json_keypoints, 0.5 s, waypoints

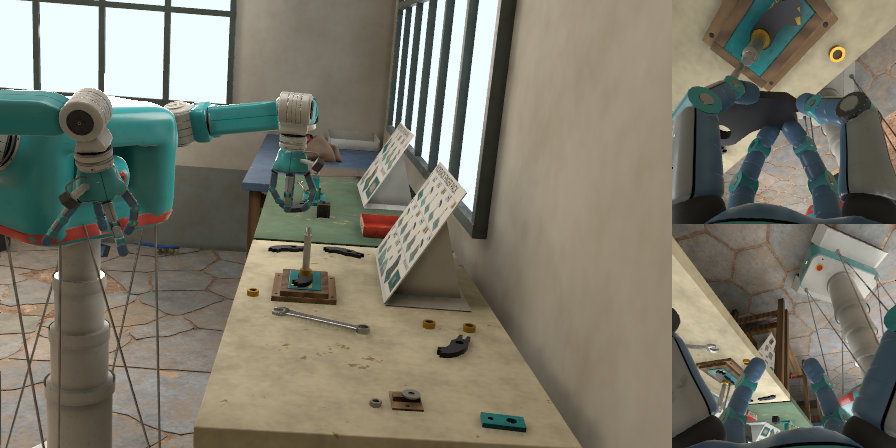R 475 -315 207, -8 27 -96, -89 41 19, 118, tips 0 -98 106, 99 0 106, 0 33 123, -33 0 124. L 494 170 192, -2 1 -100, 53 -85 -2, 23, tips 0 22 122, 34 0 122, 0 -15 124, -8 0 120. Base. Camera 1460 -1147 549, -52 82 -23, 83 55 8
{"right": {"points": [484.8, -347.4, 321.6, 536.2, -342.9, 193.3, 413.6, -286.3, 220.0], "thumb": [0.0, -98.1, 105.5], "index": [98.5, 0.0, 106.3], "middle": [0.0, 33.0, 123.2], "ring": [-32.5, 0.0, 123.7]}, "left": {"points": [496.2, 169.0, 312.4, 505.6, 151.6, 192.1, 482.5, 188.4, 192.8], "thumb": [0.0, 22.1, 122.3], "index": [33.9, 0.0, 122.4], "middle": [0.0, -14.7, 124.4], "ring": [-7.6, 0.0, 120.1]}, "base": [0.0, 0.0, 0.000]}

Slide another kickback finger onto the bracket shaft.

{"right": {"points": [484.5, -346.2, 321.8, 536.3, -342.5, 193.6, 413.2, -286.5, 219.3], "thumb": [0.0, -98.0, 105.6], "index": [99.1, 0.0, 105.7], "middle": [0.0, 33.0, 123.8], "ring": [-32.6, 0.0, 123.6]}, "left": {"points": [521.3, 133.3, 298.1, 529.7, 124.7, 177.9, 508.4, 144.0, 178.4], "thumb": [0.0, 2.4, 112.0], "index": [2.9, -2.0, 108.4], "middle": [4.0, 19.3, 99.4], "ring": [9.4, -2.0, 108.1]}, "base": [-0.1, 0.0, -0.001]}
